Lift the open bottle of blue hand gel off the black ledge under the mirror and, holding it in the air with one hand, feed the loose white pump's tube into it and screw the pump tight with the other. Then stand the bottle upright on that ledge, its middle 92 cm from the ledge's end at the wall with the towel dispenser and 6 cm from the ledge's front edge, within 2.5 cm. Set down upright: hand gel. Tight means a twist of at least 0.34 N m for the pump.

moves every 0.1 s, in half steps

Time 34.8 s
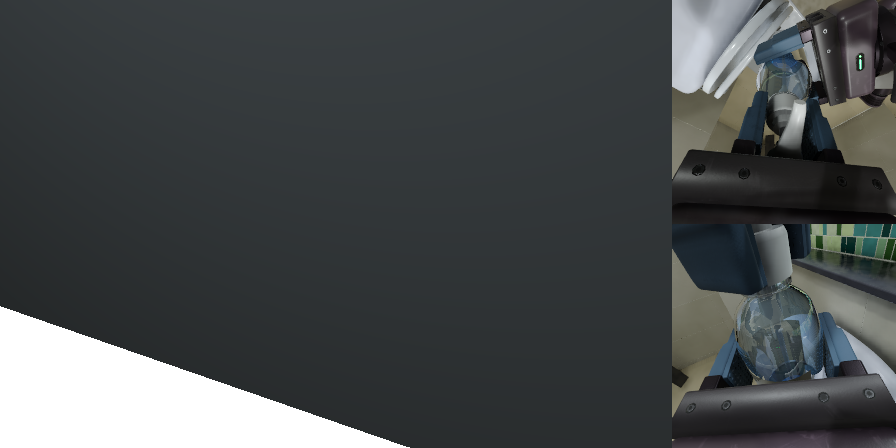C534 R544711502564499423423502436061e430697553 L542695504500600500495500600032e606645562

L496500499500606500500
L497500500500606500500
L496500502500606500500
L497500500500606500500
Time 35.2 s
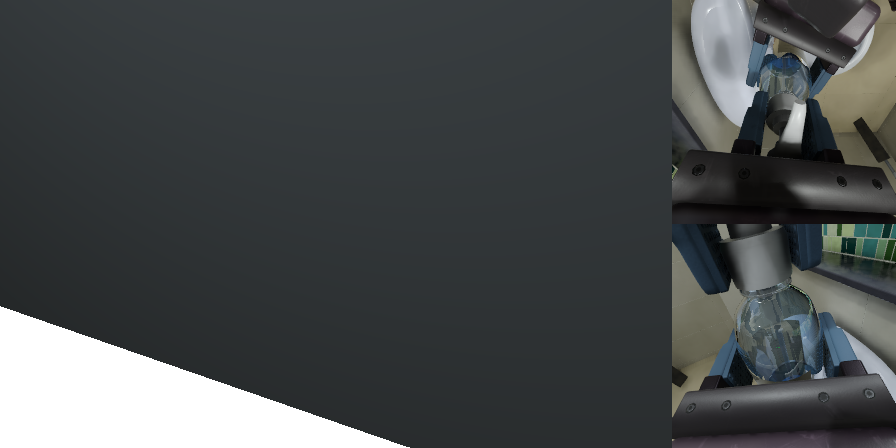C534 R544711502564498423423502436061e430697553 L542695503500600500568500573032e606646562

L494500501500606500500
L496500502500604500500
L496500502500604500500
L497500500500606500500
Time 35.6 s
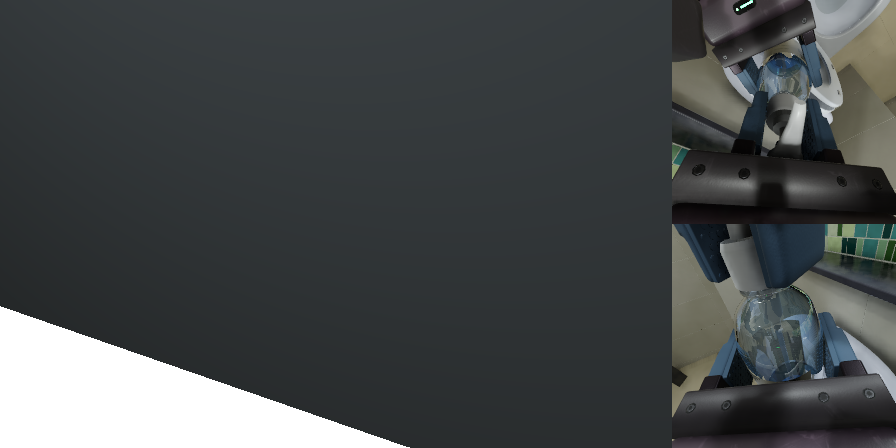C534 R544711503564498423423501436061e430697553 L542695504500600500600500503032e606648561

L497500500500606500500
L497500500499598502516
L497500500499562502500
hold
